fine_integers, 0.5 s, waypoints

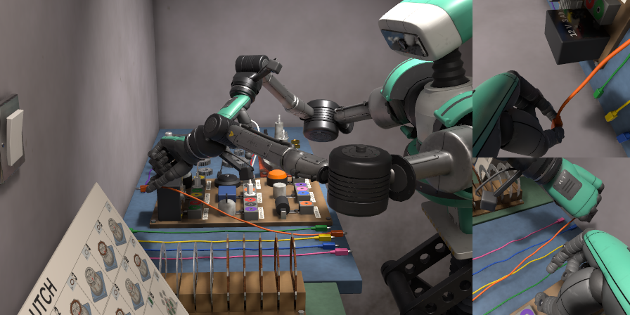R 499 -58 157, -22 30 -93, 81 59 0, 16, tips 15 25 124, 15 68 125, 6 44 74, -10 40 66, -21 39 59. L 680 46 126, 76 12 -64, -16 99 -1, 0, tips 15 -36 124, 16 -59 125, 7 -44 66, -10 -40 59, -22 -41 54. Base. Camera 489 1377 591, 1 -96 -29, -100 -1 -2
49877,-5813,15718,-12591,-24865,-2426,1615,1517,2512,12418,1544,6842,12512,580,4411,7433,-974,4030,6610,-2131,3947,5910,68016,4568,12634,-1849,22574,796,15,1501,-3620,12429,1576,-5912,12521,686,-4360,6630,-1023,-4050,5926,-2179,-4065,5356,0,0,0

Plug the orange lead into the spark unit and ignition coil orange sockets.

49793,-5713,12328,-12667,-24825,-2446,1597,1533,2506,12415,1523,6871,12510,568,4404,7436,-975,4034,6625,-2130,3977,5919,64809,4389,24582,-3745,22453,1667,0,1571,-4289,12260,1648,-5388,12392,678,-4355,6611,-1013,-4213,5867,-2137,-4059,5339,13,45,0
